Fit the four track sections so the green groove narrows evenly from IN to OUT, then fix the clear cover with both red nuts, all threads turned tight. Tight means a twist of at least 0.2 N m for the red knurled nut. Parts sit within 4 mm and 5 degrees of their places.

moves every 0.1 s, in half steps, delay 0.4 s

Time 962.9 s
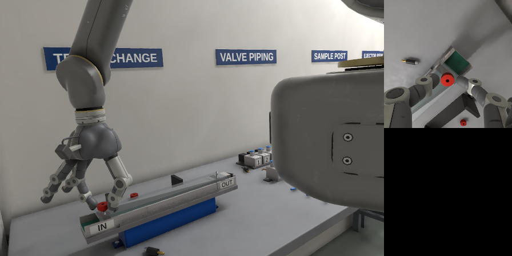C509 R443557386500600500402500520030t500472676i530624657m500526678r470623659e499408369

R500500500500398500500t500501500m500499500r500502498
R500500500500398500500t500502500m500496499r500501499
R500500500500398500500t500501500m500499500r500502498
R502500500500412500500t500505500m500495500
R500500500500434500500t500506498i500499501m500492497r500502498
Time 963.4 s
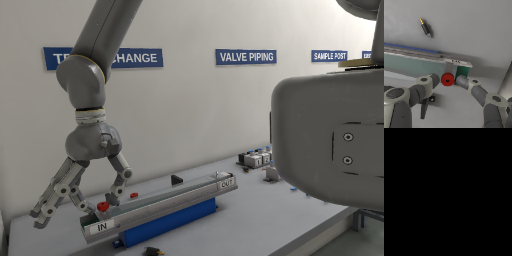C509 R443557386500600500429500429030t500472676i530624657m500526678r470623659e505411377

R500500500500478500500t500501500i500501500m500499500r500503497
R500500500500526500500t500504499i500500501m500493498r500502498e498500498
R500500500500566500500t500513496i500494505m500480493r500499500
R500500500500594500500t500522491i500493506m500466484r500496503
R500500500500604500500t500523490i500492506m500465482r500494505
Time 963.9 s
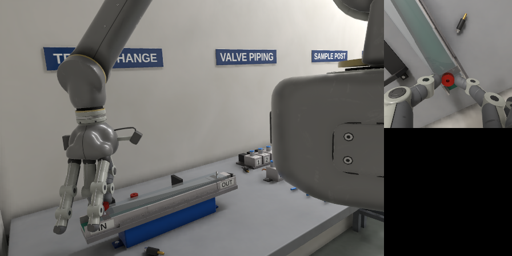C509 R443557385500600500500500400021t500476675i530624657m500521677r470622660e509414383

R500500500500606500500t500521491i500492506m500469485r500495504
R500498500500608500500t500517493i500492506m500474488r500496503
R500498500500606500500t500515494i500492505m500477490r500496503
R500500500500606500500t500513496i500492505m500479492
R500500500500606500500t500512496i500492505m500481493r500497502
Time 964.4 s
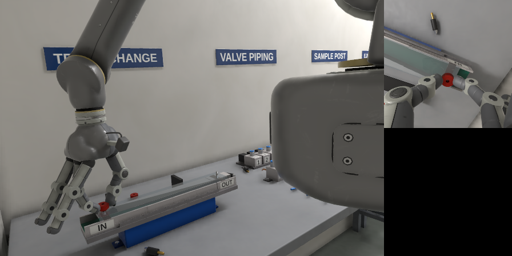C509 R443558385500600500431500427016t500478675i530617664m500518677r470613667e506412379

R500500500500606500500i500492505m500482493e482492473
R500500500500606500500t500511496i500492504m500484494
R500500500500606500500t500510497m500485495
R500500500500606500500t500509497i500496502m500486495
R502500500500606500500t500508497i500496502m500487495
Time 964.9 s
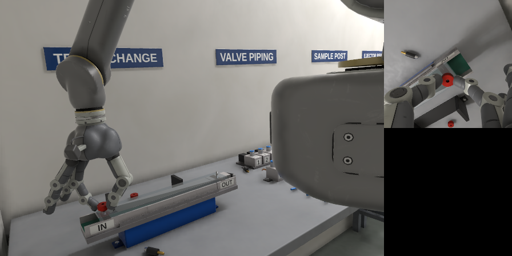C509 R443558386500600500405500531017t500478675i530604672m500519677r470608670e499408368

R502500500500606500500m500488496
R500500500500604500500t500507498m500489496
R500500500500604500500
R502500500500606500500
R502500500500606500500m500490497
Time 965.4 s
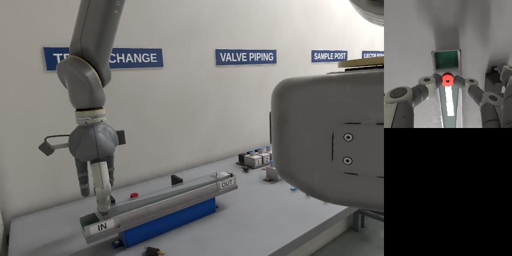C509 R443558386500600500467500594018t500478675i530596676m500519677r470608670e494407361

R500500500500604500500t500506498e480504467
R500502500500606500500m500491497
R500502500500606500500
R500500498500606500500t500505498m500492497
R500502498500604498500
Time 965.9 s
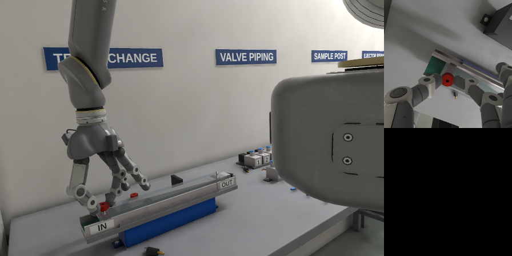C509 R443558386500600500562500578018t500478676i530595676m500519678r470608670e488407351

R500502500500604498500m500493498e475512459
R500500500502592500500t500502499m500497499
R500500500502570500500t500499500m500500501
R500500500500542500500t500498500m500502500
R500500500500516500500t500497500m500503500
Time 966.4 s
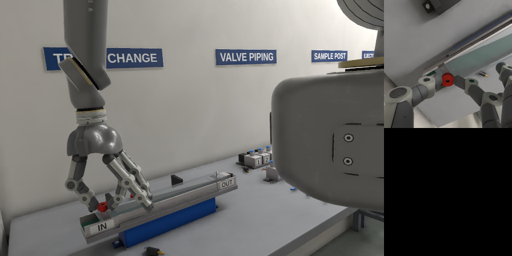C509 R444558386500600499599500488018t500477675i530595676m500519678r470608670e481409340

Rt500496500m500504499
Rt500497500
R500500500500498500500i500512493m500503500r500507495
R500500500500482500500t500499500i500517491r500509493
R500500500500458500500i500520488r500508494
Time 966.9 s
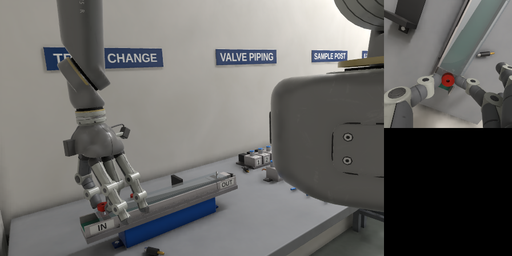C509 R443558386500600500583500445024t500475675i530595676m500522678r470608670e478411334

R502500500500432500500i500516489r500509493
R502500500500412500500t500499500i500512490r500509493
R500500500500400500500i500509493r500507494
R500500500500398500500i500506495e527488546
R500498502500400500500r500503497
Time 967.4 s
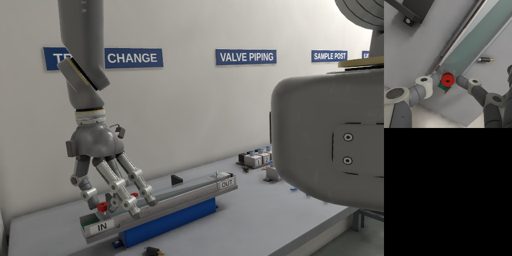C509 R444558385500600500596500473029t500473676i530615665m500525678r470617663e479410337

R500498502498400500500
R500500500498398500500i500502498
R500500500500398500500r500504497
R500500500500400500500
R500500500500400500500r500502498
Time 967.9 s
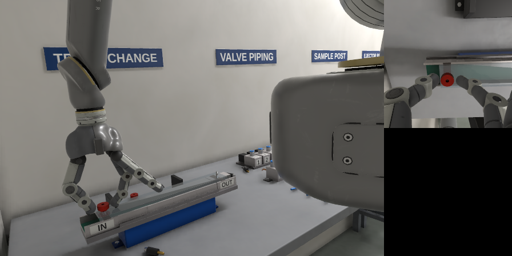C509 R444558386500600501583500556030t500472676i530623659m500525678r470622659e485408346

R500500500500398500500
R500500500498398500500
R500500500498400500500
R500500500500400500500
R500500500500400500500
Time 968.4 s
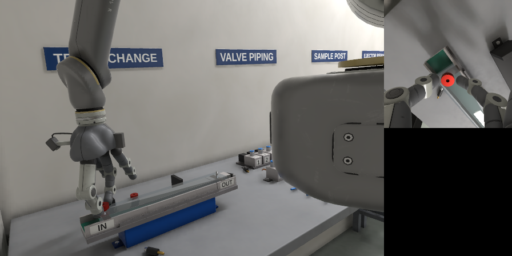C509 R444558386500600501500499600030t500472676i530622659m500525678r470625657e490407355

R500500500500398500500e524508539
R500500500500398500500
R500500500500400500500
R500500498500400500500
R500500500500400500500
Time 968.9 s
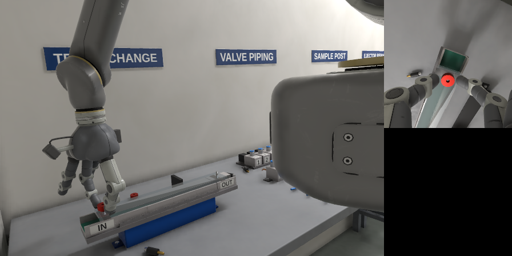C509 R443558386500600500417500555030t500472676i530622659m500525678r470625657e496408365

R500500500500398500500
R502500500500398498500t500501500i500502498m500499500
R502500500500400498500t500503499m500496499r500499501
R500500500500400500500t500500501m500500501r500500499
R500500500500412500500t500504500m500496500r500500499
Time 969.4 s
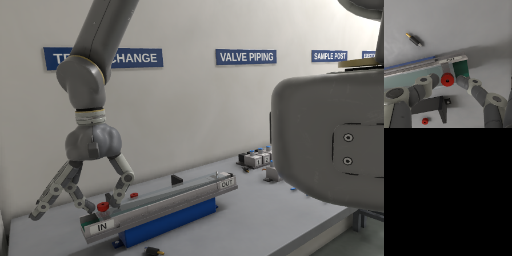C509 R443558386499600500407500462030t500472676i530622659m500525678r470625657e503410374

R500500500500432500500r500501499
R498500500500478500500t500502500m500499500e509506511
R500500500500528500500t500510497i500501499m500485495r500499502
R500500500500568500500t500520492i500498502m500469486r500494505
R500500500500594500500t500526488i500494505m500461479r500493506
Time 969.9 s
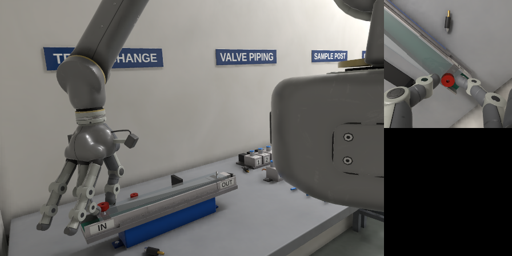C509 R444558386500600500472500404026t500474676i530621660m500523678r470624657e507413381

R500500500500606500500t500522490i500492506m500466482r500493506
R500498500500608500500t500520492i500491506m500470486r500492506
R500498500500608500500t500518494i500493505m500473488r500492506
R500498500500606500500t500516494i500492505m500474489r500492506
R500498500500606500500i500492505m500476489r500492505
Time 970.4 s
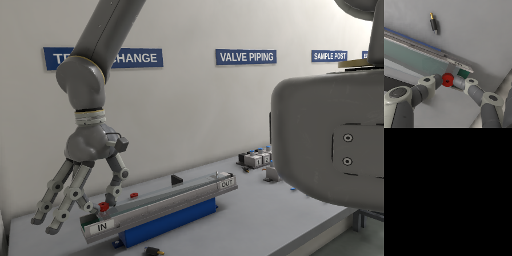C509 R443558385500600500431500428017t500478675i530618663m500518677r470620661e506413379

R500500500500606500500t500514495m500478491r500492505
R500498500500606500500t500513496i500495503m500480492r500493504
R500498500500608500500t500512496i500496502m500481493r500492504
R500500500500608500500t500511496m500482493e480494469
R500500500500606500500t500510496i500498501m500484494r500494503
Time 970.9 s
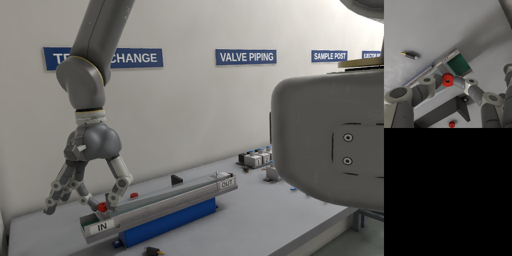C509 R443558386500600500405500532017t500478675i530604672m500519677r470606671e499409369

R502500500500606500500t500509497i500497501m500486495r500495502
R500500500502606500500t500508497m500487495
R500500500502606500500r500497501
R500498500500606500500i500497501m500488496
R500500500500606500500e482502469
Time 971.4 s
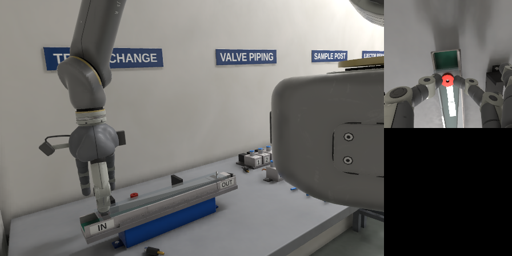C509 R443558386500600500469500595018t500478675i530600674m500519677r470598675e494407362

R500500500500606500500
R502498500500606500500
R500500500500606500500t500507498
R500500500500606500500
R500500500500606500500
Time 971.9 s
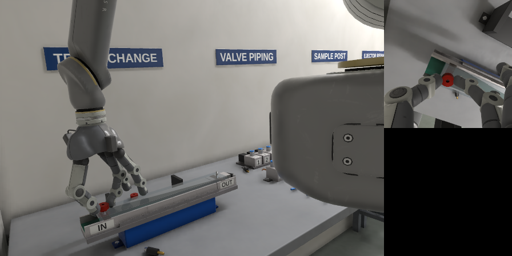C509 R444558386500600500573500569018t500478675i530595676m500519678r470595676e487407350

R500500500500608500500
R500500500500606500500t500506498m500490497
R500500500500592498500t500503499m500495498e480514463
R500500500500570498500t500499500m500501500
R500500500502542500500t500498500m500502500
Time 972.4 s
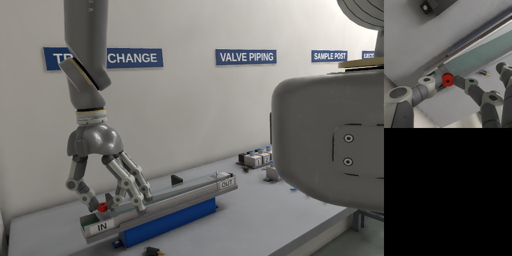C509 R444558386500600500599500483018t500477675i530595676m500519678r470595676e481409340

R502500500502516500500t500497500m500502500
Rt500496500m500503500
R500500500
Ri500511494m500503500r500511494
R500500500500482500500i500519489m500502500r500520489
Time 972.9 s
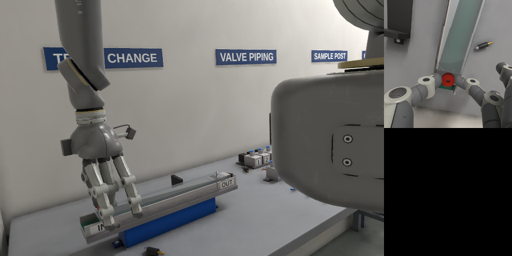C509 R443558385500600500567500426022t500476676i530595676m500522678r470595676e476413332

R502500500500456500500t500499500i500520488r500520488
R502500502500430500500i500518488m500501500r500515490
R500500500500408500500r500512491
R498498500498396500500i500508494
R500498500498392500500r500505496
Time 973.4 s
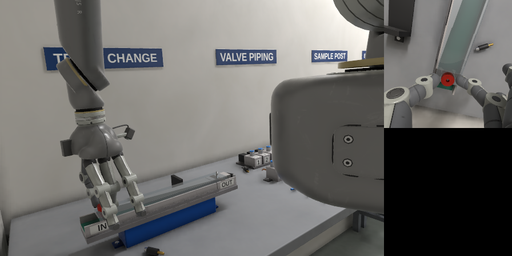C509 R443558385500600500574500433029t500473676i530608669m500525678r470608669e477413332

R500500502500392500500i500502498r500503498e527486546
R500500500500394500500
R500500500500394500500i500501499
R500500500500394500500
R500500500498396500500
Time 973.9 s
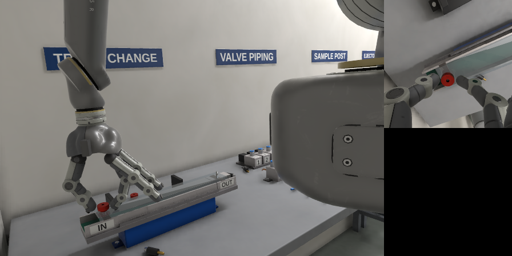C509 R444558386500600500598500519030t500472676i530624658m500526678r470623658e482409341

R500500500498396500500
R500498502500394500500
R500498500500394500500
R500500500500396500500
R500500500498396500500e527504542
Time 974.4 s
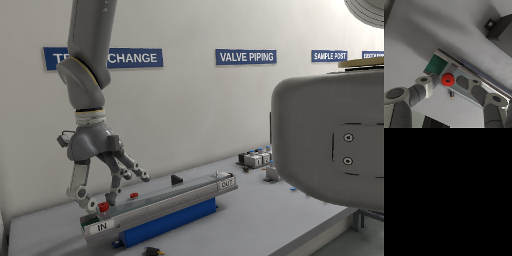C509 R443558386500600500525500597030t500472676i530625657m500526678r470625657e490407354

R500500500498394500500
R500500500500394500500
R502500498500394500500
R500500498500394500500
R500502502500394500500
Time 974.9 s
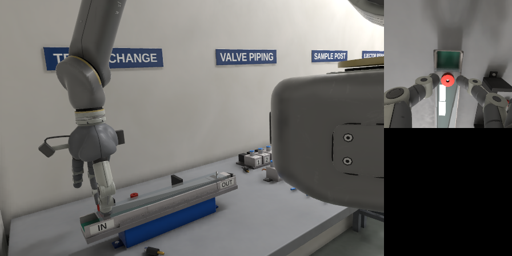C509 R443558386500600500438500579030t500472676i530625657m500526678r470625657e495407362

R500500502500394500500
R500500500500396500500
R502500498500394498500t500501500m500499500
R502500500500394498500t500502500i500499501m500496499r500499501e524516537
R500500500500396500500t500501500i500499500m500499500r500500499
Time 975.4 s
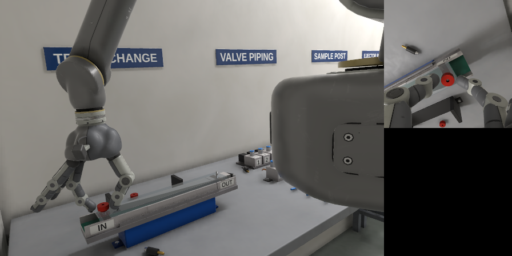C509 R443558386500600500401500488030t500472676i530625657m500526678r470625657e501409371

R500500500500408500500t500504500i500499500m500495500
R500500500500430500500t500502500i500500499m500498500r500501499
R500500500500476500500t500511496i500497503m500483494r500497503
R500500500500528500500t500503500i500501499m500498500r500501500
R500500500500568500500t500509497i500499501m500485495r500497503
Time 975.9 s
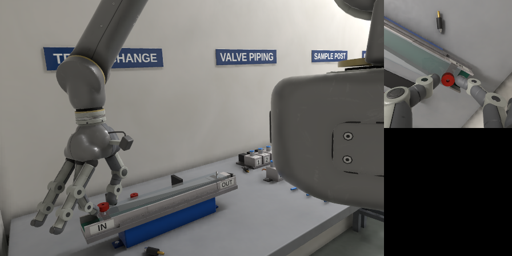C509 R444558386500600500457500410027t500473676i530623658m500524678r470623658e507413380

R500500500500594500500t500517494i500495504m500473488r500493506
R500500500500606500500t500521491i500493506m500466483
R500500500500608500500t500519492i500492506m500470486r500492506
R500498500500608500500t500517493i500492506m500473488r500492506
R500498500500608500500t500515494i500492505m500476489r500492506
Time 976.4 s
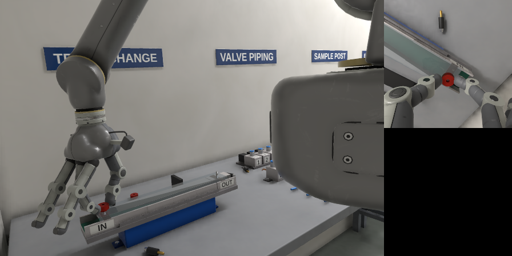C509 R443558385500600500437500422018t500478675i530622659m500519677r470622660e506412379

R500500500500606500500t500514495i500492505m500477491r500492505
R500498500500606500500t500513495i500492505m500478491r500493505e484492473
R500498500500608500500i500492505m500479492r500495503
R500500502500608500500t500512496i500493504m500480492r500496502
R500500500500608500500i500492504m500481492r500499500
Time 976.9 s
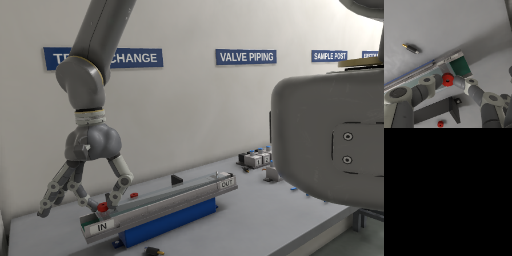C509 R443558386500600500400500505017t500478675i530611667m500519677r470611668e501410372

R500498500502606500500t500511496i500493504m500482493r500498501
R502500500502606500500i500494503m500483493r500496502
R500500500500606500500t500510497m500483494
R500498500500608500500m500484494
R500500500500608500500r500497501
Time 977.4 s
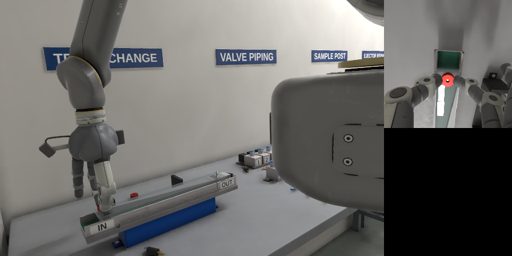C509 R443558386500600500462500593018t500478675i530598674m500519677r470604672e494407361

R500500500500606500500t500509497m500485495r500497501e480500467
R500500500500606500500m500486495r500497501
R500500500502608500500t500508497m500487495r500497501
R500500500502606500500t500507498m500488496
R500500500500606500500m500489496
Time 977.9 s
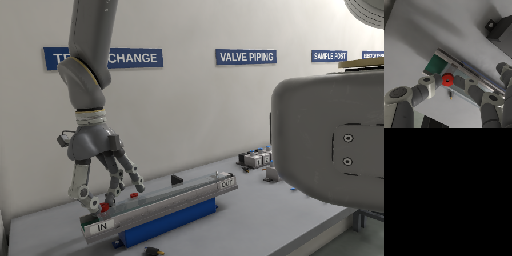C509 R443558386500600500552500586018t500478675i530595676m500519677r470598675e489407353

R500500500500608500500t500506498e480510463
R500500500500608500500m500490496
R500500500500606500500t500505498m500491497
R500500500500592500500t500502500m500496499
R500500500500570498500t500499500m500501500
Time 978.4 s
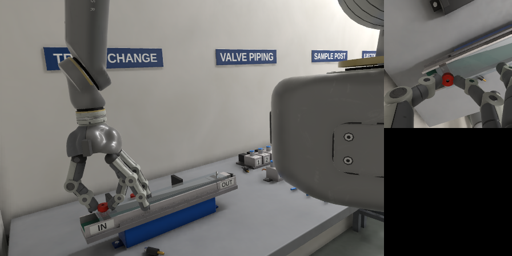C509 R444558386500600500599500489019t500477675i530595676m500519678r470595676e481409340

R500500500500542498500t500498500m500501500
R500500500502516500500t500497500m500502500
Rt500496500m500503500
Rt500497500
Ri500502499m500503500r500502499
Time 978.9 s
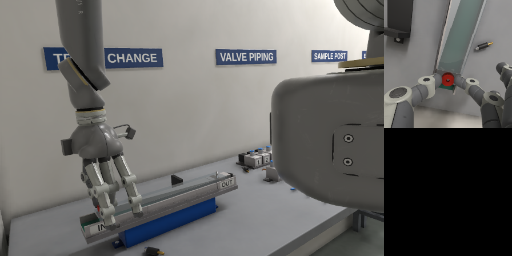C509 R443558386500600500567500425021t500476676i530595676m500521678r470595676e477412332

Ri500514492r500515492
R500500500498482500500i500520489r500517491
R502500500498456500500t500499500i500518489r500516490
R502500500500430500500i500513491r500515489
R500500500500408500500i500511492r500513490e523484541
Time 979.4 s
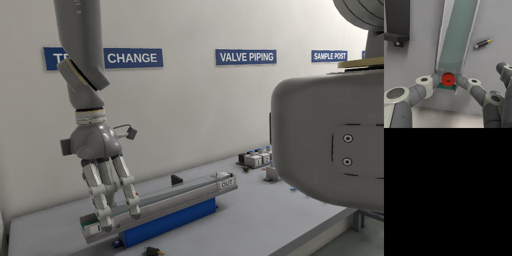C509 R443558386500600501564500423029t500473676i530596675m500525678r470596676e476413331

R500500500500396500500i500508494r500509493
R500500502500392500500i500505496r500505496
R500500500500392500500
R500498500500394500500i500502498m500501500
R500500500500394500500
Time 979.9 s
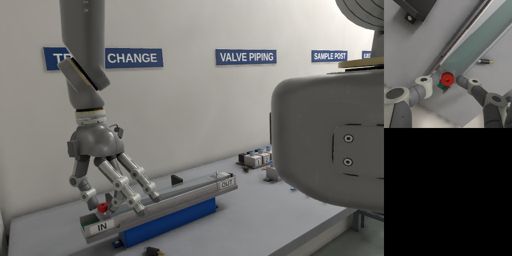C509 R443558385500600500596500474030t500472676i530622660m500525678r470621660e479410337

R500500500498394500500i500503497
R500500500498394500500e527496546
R500500500500394500500
R500500500500394500500
R500498500498394500500
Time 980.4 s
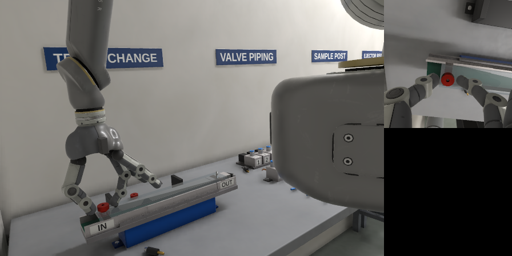C509 R444558385500600500572499570031t500472676i530622659m500526678r470624657e486408348

R500498502498394500500
R500500502500394500500
R500500500500394500500
R500500498500394500500
R502500500500394500500e527508540
